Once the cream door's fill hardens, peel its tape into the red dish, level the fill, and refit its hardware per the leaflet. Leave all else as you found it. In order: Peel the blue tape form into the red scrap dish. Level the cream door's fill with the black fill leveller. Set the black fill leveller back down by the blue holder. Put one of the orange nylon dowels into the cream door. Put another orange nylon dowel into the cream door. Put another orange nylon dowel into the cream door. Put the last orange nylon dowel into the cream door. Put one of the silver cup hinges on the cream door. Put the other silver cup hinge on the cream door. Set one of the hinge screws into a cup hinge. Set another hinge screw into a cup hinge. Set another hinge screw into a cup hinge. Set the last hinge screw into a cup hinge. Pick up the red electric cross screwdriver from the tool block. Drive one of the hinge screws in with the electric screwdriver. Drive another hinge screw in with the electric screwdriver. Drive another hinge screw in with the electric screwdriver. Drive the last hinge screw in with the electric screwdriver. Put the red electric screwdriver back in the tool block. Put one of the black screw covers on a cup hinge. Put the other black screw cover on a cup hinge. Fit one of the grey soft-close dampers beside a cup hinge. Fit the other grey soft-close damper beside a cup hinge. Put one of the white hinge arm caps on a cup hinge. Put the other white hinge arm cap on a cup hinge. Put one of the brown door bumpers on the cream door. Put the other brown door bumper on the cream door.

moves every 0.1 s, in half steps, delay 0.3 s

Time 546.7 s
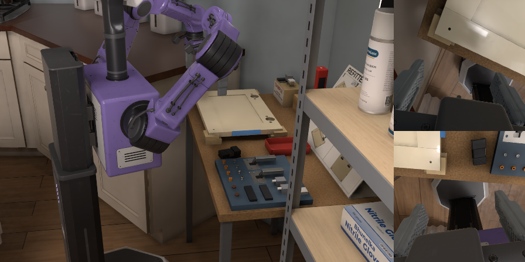C526 R517633605500600500541500409094e517578521 L499651701500600500541500409094e452570637

hold
R500496500 L500496500
R500488500e500490500 L500488500e500490500
R500476500e500476500 L500476500e500476500
R500462500e500460500 L500462500e500460500
R500450500e500448500 L500448500e500448500
R500436500e497440500 L500436500e497442500
R500430500e497438500 L500430500e496440499
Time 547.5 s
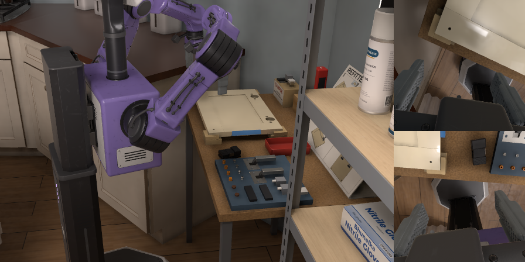C526 R518631605500600500541500409094e516575521 L499649701500600500541500409094e452567637

R500432500e497438500 L500432500e497440500
R499436499e499440499 L499438499e499440499
R499440499e500440500 L500440500e500440500
R500440500e500440500 L500440500e500440500
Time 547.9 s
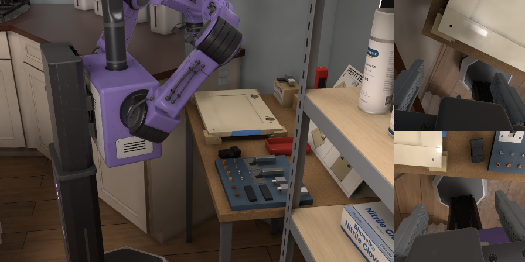C526 R518622605500600500541500409094e516566521 L500639701500600500541500409094e452558637

R500438500e500440500 L500438500e500440500
R500440500e500440500 L500440500e500440500
R500440500e500440500 L500440500e500440500
R500440500e500440500 L500440500e500440500
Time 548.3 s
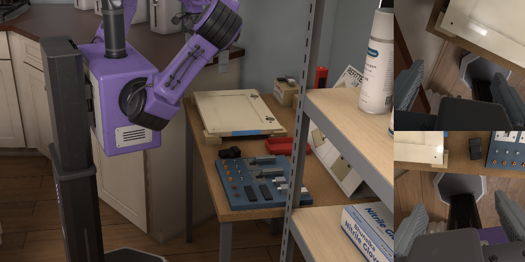C526 R517612605500600500541500409094e516557521 L500630701500600500541500409094e452549637

R500440500e500440500 L500440500e500440500
R500440500e500440500 L500440500e500440500
R500442500e500440500 L500440500e500440500
R500440500e500440500 L500440500e500440500
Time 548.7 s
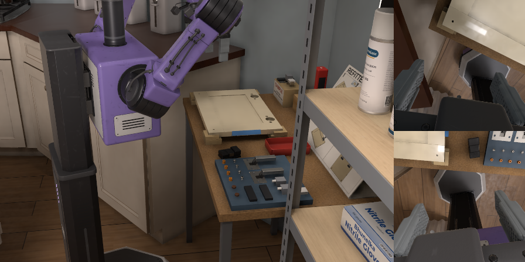C526 R518603605500600500541500409094e516548521 L500621701500600500541500409094e452540637

R500440500e500440500 L500440500e500440500
R500440500e500440500 L500442500e500440500
R500442500e500440500 L499442499e500440500
R500444500e503442500 L499444499e500440500
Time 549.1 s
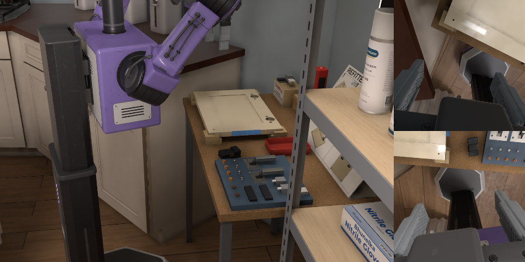C526 R518594605500600500541500409094e516539521 L500611701500600500541500409094e452531637

R500452500e504444499 L499452499e503442500
R499462499e506454500 L500462500e504452501
Re503470500
R500488500
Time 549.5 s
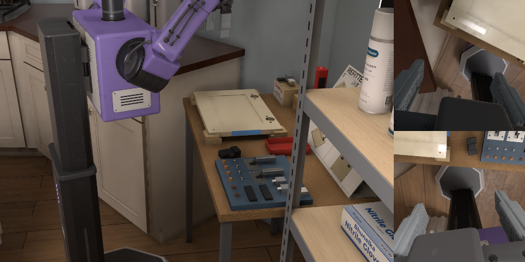C526 R518585605500600500541500409094e516530521 L499603701500600500541500409094e452522637

hold
hold
hold
hold
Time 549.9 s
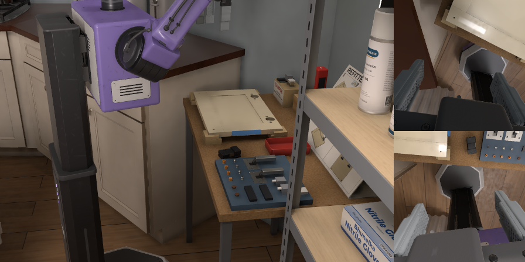C526 R517581605500600500541500409094e517526521 L499599701500600500541500409094e453518637

R497500500
R494502500501498504500 L500498500
R487508501503494508500e501500499
R480512503504490516500e500500497
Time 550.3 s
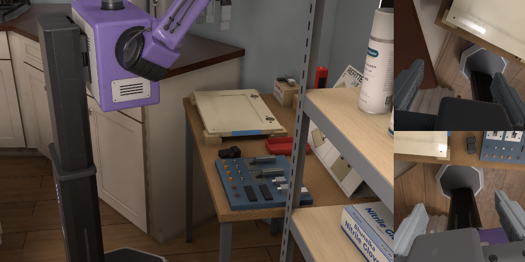C526 R517581605500600500541500409094e516526521 L499599701500600500541500409094e452518637

R472518506506486523500e500500497
R463520509509484528500e500500497
R453522513513480532500e501502496
R448524516519478538500e501502493
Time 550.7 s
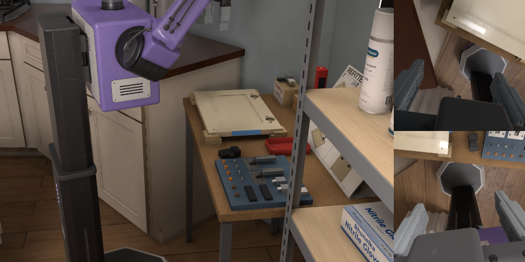C526 R516583606495600501544503410094e517526521 L500599701500600500541500409094e452518637

R444522520524478544500e500502492
R442520527530478547500e501502490
R445514533538480547500e501504490
R451510541545484545500e503504489
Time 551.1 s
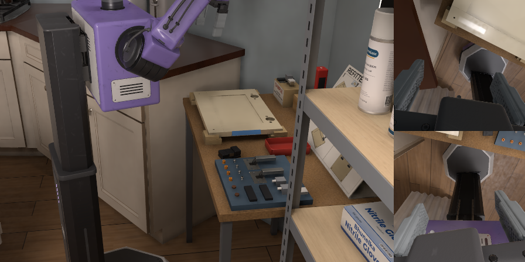C526 R509586608478597506552517416094e517527520 L499599701500600500541500409094e452518637

R458504548552490544500e503504486
R472500554558498541500e503504486
R490496561564506535500e501506484
R513498564567516527500e501506482
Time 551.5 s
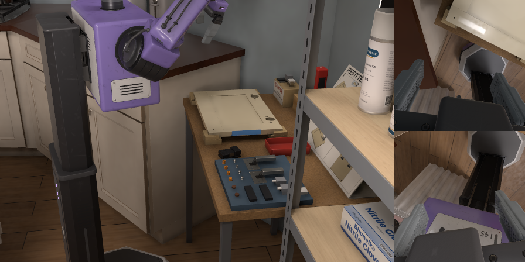C526 R500589613454586520552545428094e517527519 L499599701500600500541500409094e452518637

R538500564567526515500e501506482
R562508559564536504500e500506480
R588520551558544493500e500506480
R612536535548552483500e500506480
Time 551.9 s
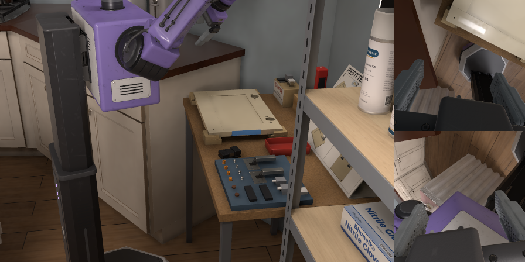C526 R498588622440566546540574446094e517528517 L499599701500600500541500409094e452518637

R630554517534558474500e500506480
R643574492518562465500e499506479
R647592466503564460500e499504479
R644606440487560456500e494502480
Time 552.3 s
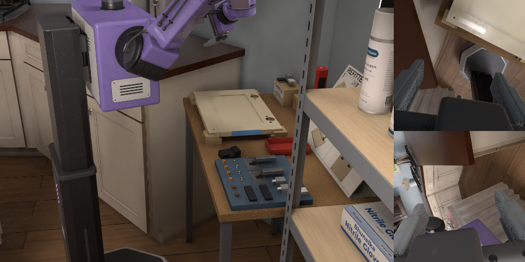C526 R511591629455548575532587463094e517529514 L499599701500600500541500409094e452518637

R633614415470556456500e491500483
R618618395455548458500e489496486
R599614378445540462500e484492490
R579606367438532466500e482488496
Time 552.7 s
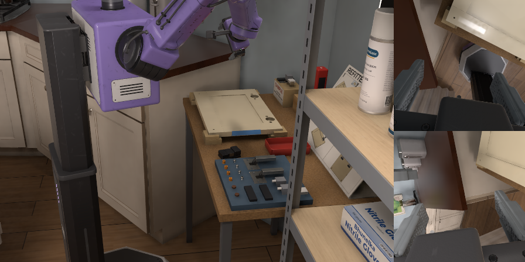C526 R533604625491551586536582455094e517530511 L500599701500600500541500409094e452518637

R557600357432524475500e479484499
R533594350428516485500e479484501
R512582351429510495500e479484501
R491572356432504503500e480484503
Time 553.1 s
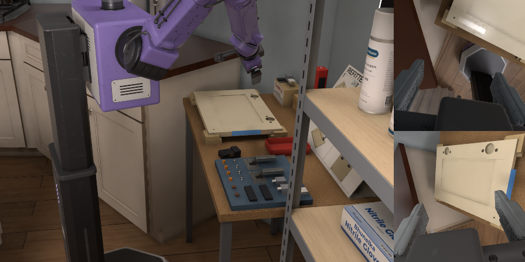C526 R548621608520570569538559429094e515529509 L500599701500600500541500409094e452518637

R474560364436500510500e480486503
R461548374442496516500e480486503
R452538387448494521500e483488503
R449528401456492524500e484488504
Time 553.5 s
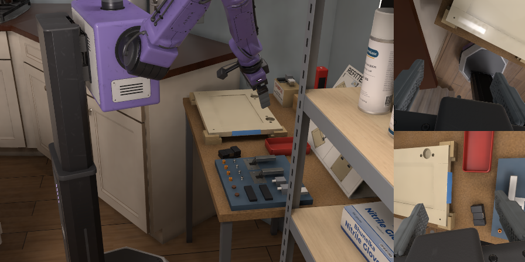C526 R551634586526588539536528411094e512526509 L499599701500600500541500409094e452518637

R446520415463492526500e486490503
R449514429469492526500e489492503
R455508444476492524500e490494501
R462504456483494520500e492494503
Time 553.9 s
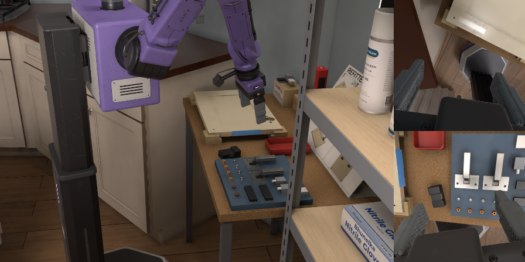C526 R544640568516598515537508407094e509525509 L499599701500600500541500409094e452518637

R469502469487496516500e494496503
R479502479492496511500e497496503
Re499500501
R494500494
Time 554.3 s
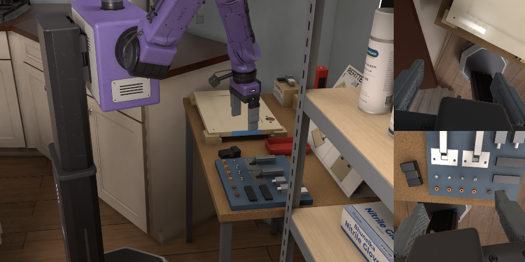C526 R537641560504600503540501408094e508524509 L499599701500600500541500409094e452518637

hold
hold
hold
B500500499
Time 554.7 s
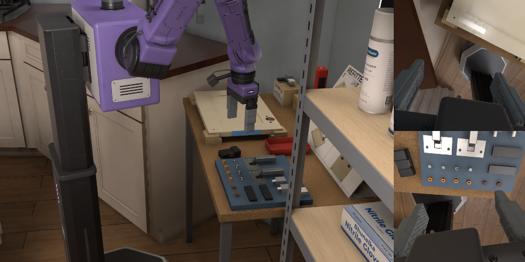C526 R535641558500600500541500409094e507524509 L499599701500600500541500409094e452518637

B499500494
B498500485
B498500474
L500498497 B497500465
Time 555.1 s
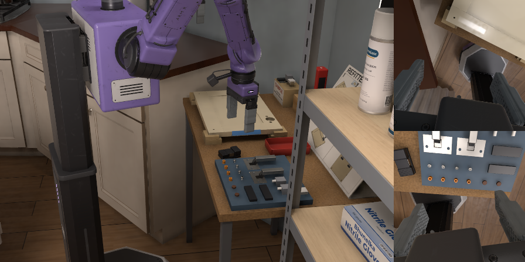C526 R535641558500600500541500409094e507524509 L500599701500600500541500409094e453518637

R500500497 B496500457
R500500497500502500500 B495500449
L500500497 B494500442
B493500435
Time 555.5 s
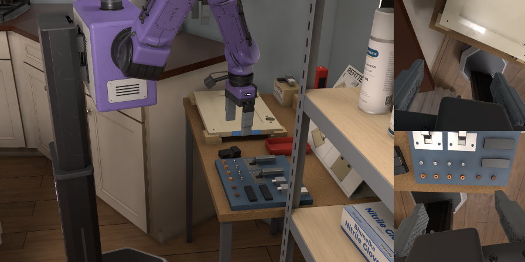C526 R532641549500600500534500406094e499524502 L508599695500600500534500406094e456518634

R499500499 L500500497 B493500429
B493501423
B492501419
R499500499 B492501416
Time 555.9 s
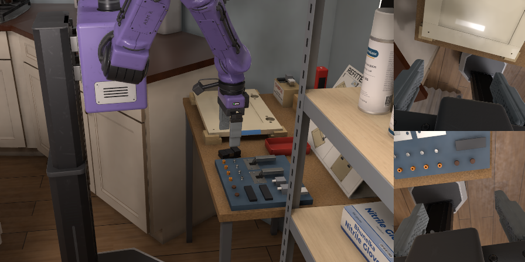C526 R523641532500600500517500401094e482524490 L524599680500600500517500402094e463518628

L500498500 B492501414
B491501412
B491501412
B491501413
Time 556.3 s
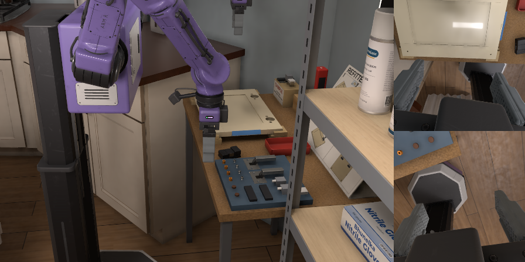C526 R507641511500600500494500400094e456524480 L542599655500600500494500400094e471518618

B492501415
B492501417
B492501421
B493501426
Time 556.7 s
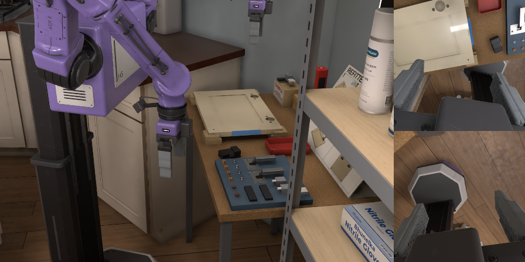C526 R484641494500600500470500405094e427524476 L553599624500600500470500405094e476518606

L499500501 B493501433
B494501439
R501500501 B495500446
L500500503 B496500454
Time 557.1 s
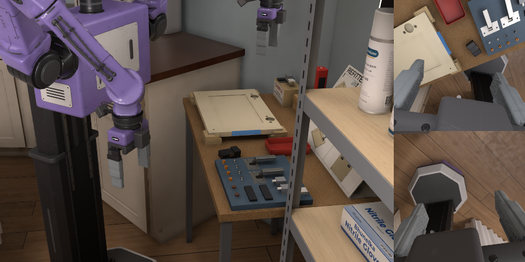C526 R461641483500600500449500414094e403524478 L557599595500600500450500414094e477518595

R503500500 B496500462
R503500500 B497500471
L500500503 B498500480
B499500489
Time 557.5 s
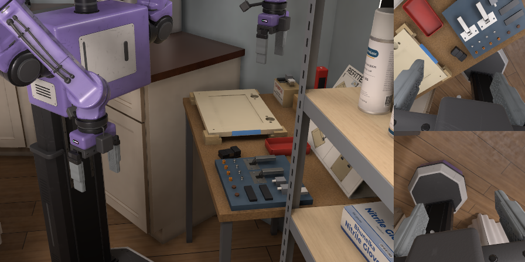C526 R444641480500600500437500422094e387524482 L556599576500600500438500422094e477518588

R504500501 L501500504
hold
hold
R500500500
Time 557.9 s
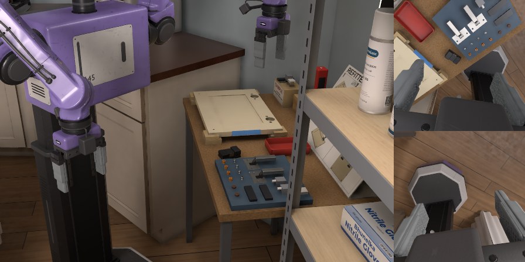C526 R438641479500600500433500425094e383524484 L555599570500600500434500425094e477518586

L500500500
hold
hold
L500504503500498500495
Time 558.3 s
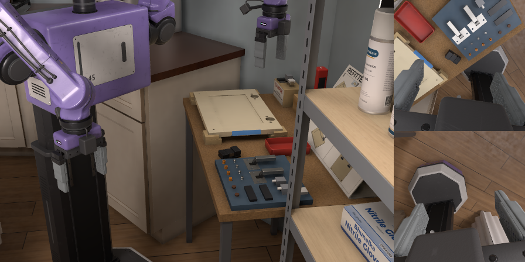C526 R439641479500600500433500425094e384524484 L555599570500600500434500425094e477518587

L499520516504492499500e503498506
L496544530511482497491e507500501
L493572550518472496500e514500503
L492596565524464493491e523504497
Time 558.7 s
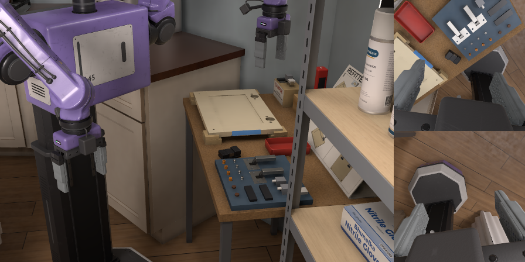C526 R439642479500600500433500425094e384524484 L555599570500600500434500425089e477518587

L490610575528458491500e532510490
L490616578530456490491e538518479
L489618579530454490500e548524472
L488618581530454490491e555532462
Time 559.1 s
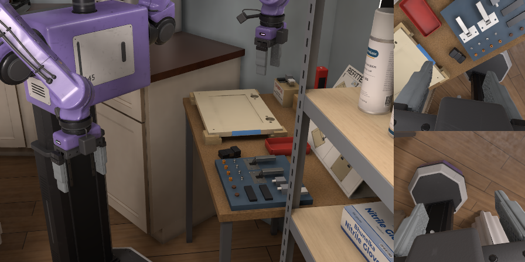C526 R439641479500600500433500425094e384524484 L554610578502600509446509417071e480518587

L486618582531454491500e563540459
L486618582531454491491e568552452
L486618582531454491500e575562450
L486618582530452490491e578574447
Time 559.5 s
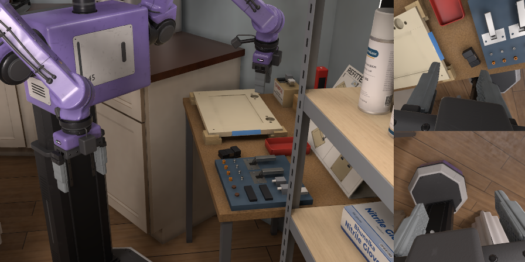C526 R439641479500600500433500425094e384524484 L553628590502597525468524409053e488522582

L486616579530454490500e575586445
L486610576530456490496
L489594565525462491500
L490574552521470493500
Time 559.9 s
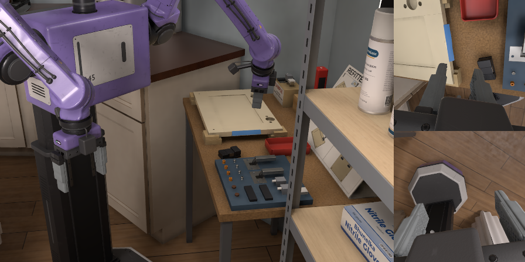C526 R439641479500600500433500425094e383524484 L551646602498592540492540409035e500533574

L493548533
hold
hold
L499502501501498499500
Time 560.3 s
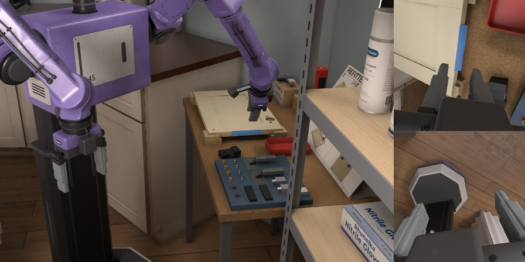C526 R439642479500600500433500425094e383524484 L549660612492586551511551415031e508545568

hold
hold
hold
L499516504514500503500e507530484
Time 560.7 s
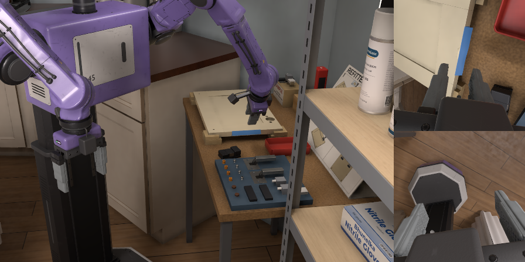C526 R439641479500600500433500425094e383524484 L549662613492585552514553416031e508547567

L497532508534500506500e514562469
L497550514555502510500e522608455
L499558518571502511500e527634456
L499558521572502512500e531642469
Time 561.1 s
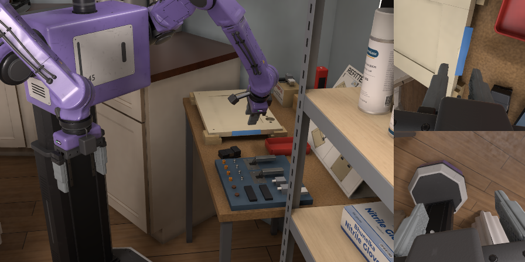C526 R439641479500600500433500425094e383524484 L548663613491583555514555418031e509550565

L497552523564502510500e531628486
L496550524542502506500e530594501
L494548528e525568508
L494542531e524548513
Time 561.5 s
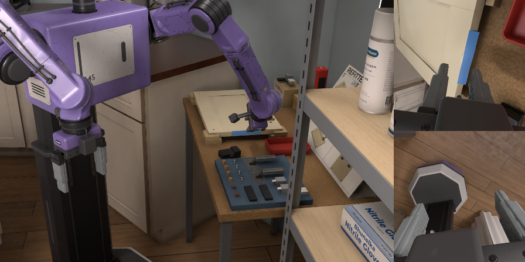C526 R439642479500600500433500425094e383524484 L548671616486559579509581441031e514570560

L494534531
L496522527
L496514518
hold
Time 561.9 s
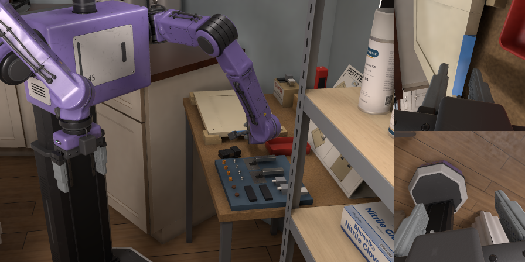C526 R439641479500600500433500425094e383524484 L547678620486547587507588453031e517579561

L499502504500500500497
hold
hold
hold
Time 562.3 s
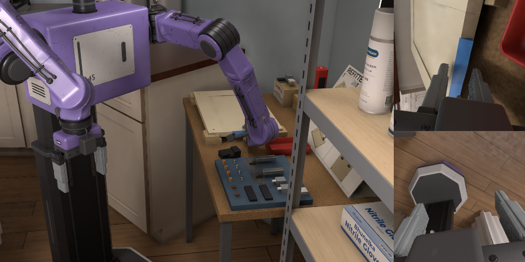C526 R439641479500600500433500425094e384524484 L547681623486547587507588453031e518580562

hold
hold
L500500500500500500497
hold
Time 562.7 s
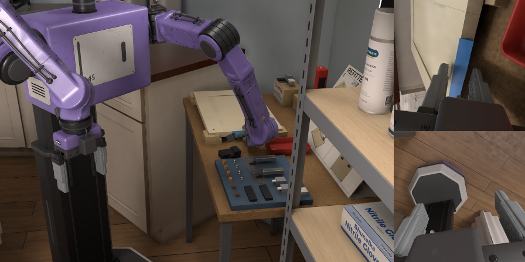C526 R439642479500600500433500425094e384524484 L547681623486547587507588453031e518580562

L500500500500500500497
hold
L500500500500500500497
hold
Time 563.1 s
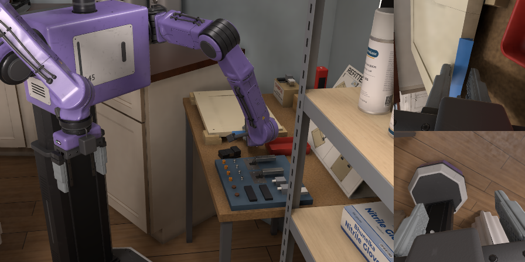C526 R439642479500600500433500425094e384524484 L547681623486547587507588453022e518580562

L500500500500500500497
hold
L500502500500500500497
hold
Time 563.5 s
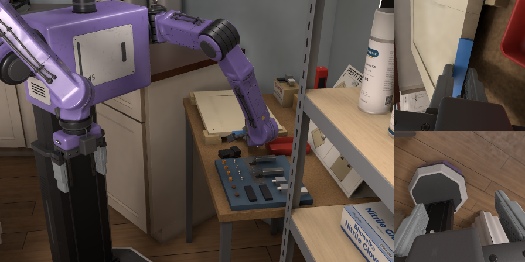C526 R439641479500600500433500425094e384524484 L547680623486547587507588454017e518580562

hold
hold
hold
hold
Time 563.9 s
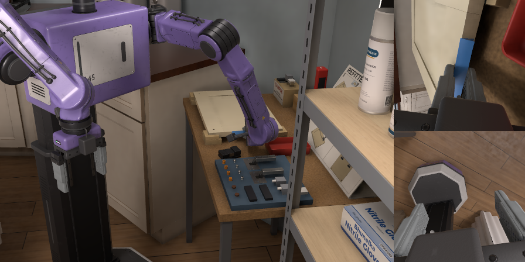C526 R439642479500600500433500425094e384524484 L547680623486547587507588454016e518580562

L500502500499500499497
hold
hold
hold
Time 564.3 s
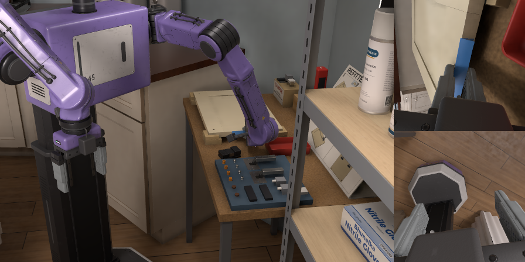C526 R439642479500600500433500425094e384524484 L547680623486547587507589454016e518580562

hold
hold
hold
hold
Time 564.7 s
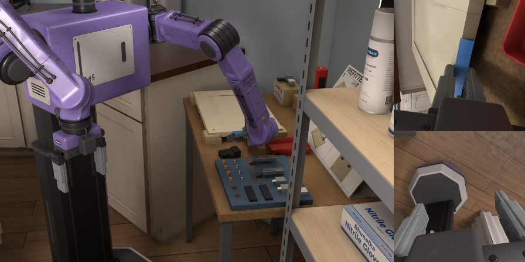C526 R439642479500600500433500425094e384524484 L547680623486547587507588454016e518580562

hold
hold
hold
hold
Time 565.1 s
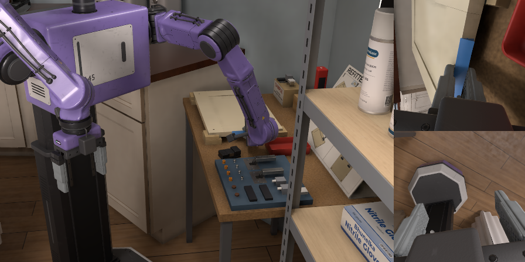C526 R439642479500600500433500425094e384524484 L547680623486547587507588454016e518580562

hold
hold
hold
hold
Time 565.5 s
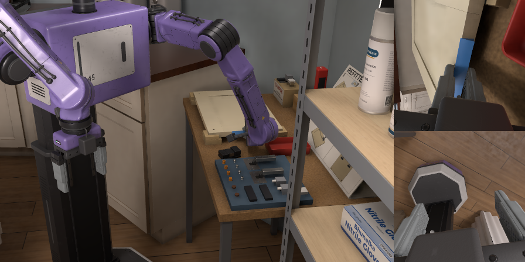C526 R439642479500600500433500425094e384524484 L547680623486547587507588454016e518580562

hold
hold
hold
hold
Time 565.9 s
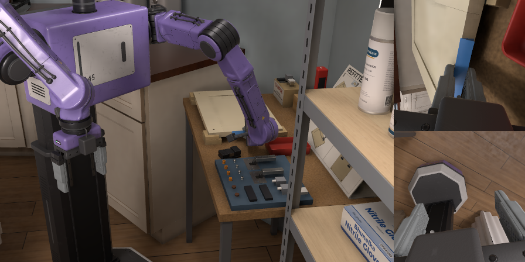C526 R439642479500600500433500425094e384524484 L547680623486547587507588454016e518580562

hold
hold
hold
hold
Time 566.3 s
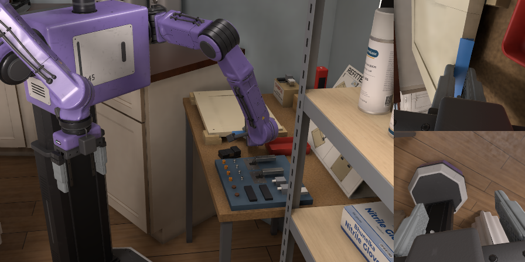C526 R439642479500600500433500425094e384524484 L547680623486547587507588454016e518580562

hold
hold
hold
hold
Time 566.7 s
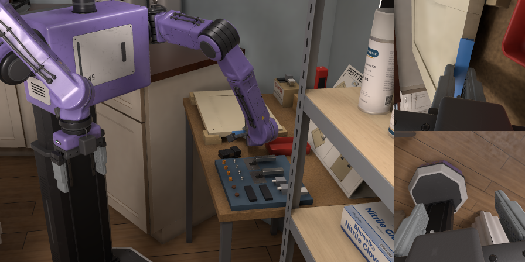C526 R439642479500600500433500425094e384524484 L547680623486547587507588454016e518580562

hold
hold
hold
hold
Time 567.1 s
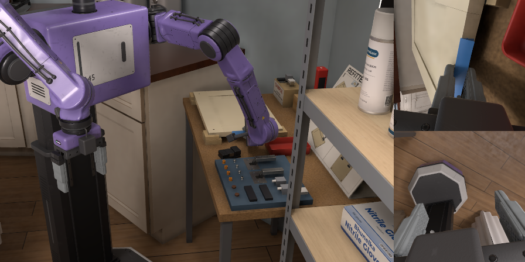C526 R439642479500600500433500425094e384524484 L547680623486547587507588454016e518580562

hold
hold
hold
L503496489
